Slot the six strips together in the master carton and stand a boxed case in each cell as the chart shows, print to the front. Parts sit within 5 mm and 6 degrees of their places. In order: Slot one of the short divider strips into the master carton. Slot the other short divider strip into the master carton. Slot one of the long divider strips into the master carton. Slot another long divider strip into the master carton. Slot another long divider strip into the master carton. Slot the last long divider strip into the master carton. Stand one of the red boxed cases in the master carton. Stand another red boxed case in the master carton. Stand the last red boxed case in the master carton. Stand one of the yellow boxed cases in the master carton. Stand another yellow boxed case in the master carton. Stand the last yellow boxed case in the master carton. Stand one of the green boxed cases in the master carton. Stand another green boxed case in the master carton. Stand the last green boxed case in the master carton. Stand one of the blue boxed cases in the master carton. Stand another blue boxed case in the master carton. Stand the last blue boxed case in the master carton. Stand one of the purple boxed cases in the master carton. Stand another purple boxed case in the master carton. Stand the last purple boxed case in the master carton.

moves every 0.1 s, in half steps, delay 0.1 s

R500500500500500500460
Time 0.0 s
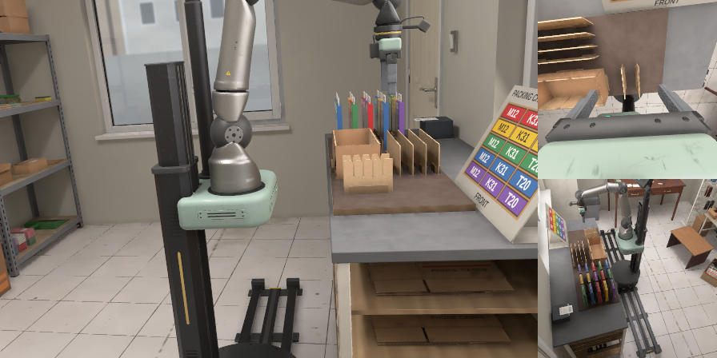C515 R575531559500600500490500400110e488458579

R494514502500500500460
R486536506500500500460
R478560511500500500460
R470582515500500500460
R466592515500500500486
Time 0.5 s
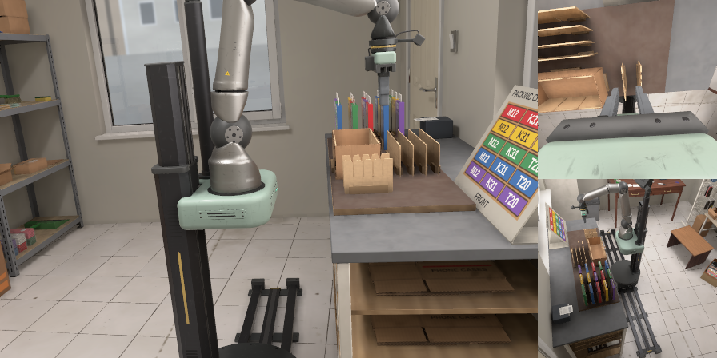C515 R570544561500600500491500400019e486458578

R464592515
R468586515
R470576513
R478558509
R484536508
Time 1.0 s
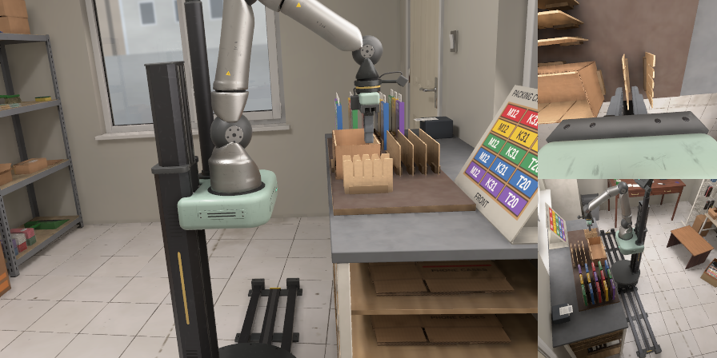C515 R562566565500600500490500400016e487458579

R492520504
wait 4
R500500500
hold
hold
R500522500
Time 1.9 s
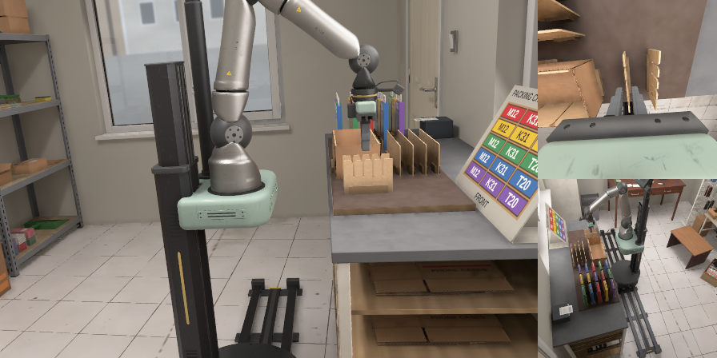C515 R561568566500600500490500400016e488458579

R500542500
R500542502
R498532502
R498518500
hold
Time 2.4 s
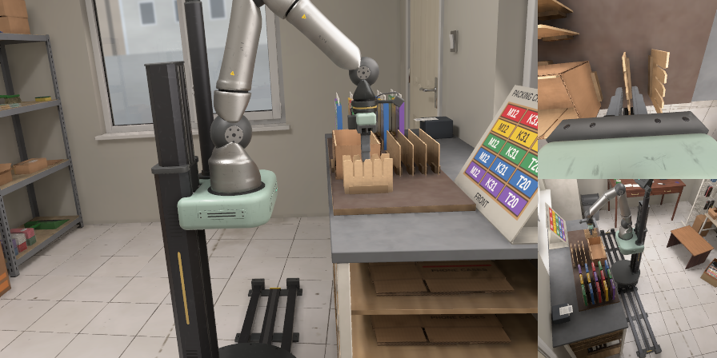C515 R561577566500600500490500400016e493459580

hold
R502498500500500500484
hold
R500500500
hold
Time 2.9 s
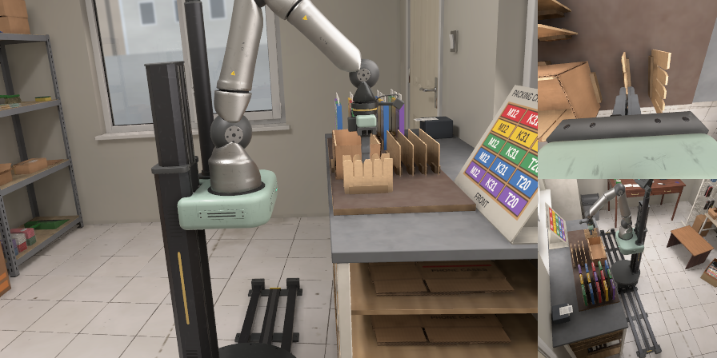C515 R561577566500600500490500400002e494460580

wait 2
R500474500
R500444502
R498430508
R502426516500500498500
R501420538
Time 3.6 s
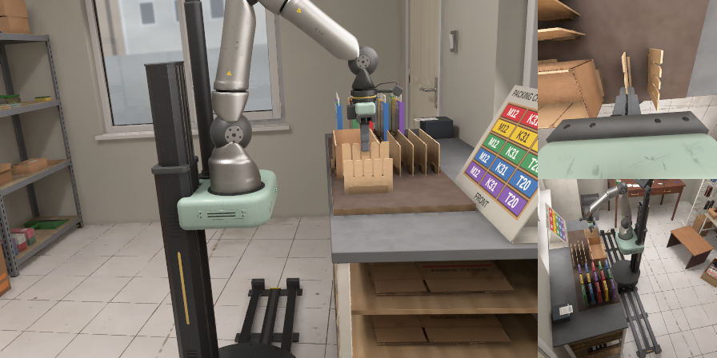C515 R561565567500600500491500400002e484458578

R500416562
R502426578500500498500
R502438588
R501458600500500498500
R503480608
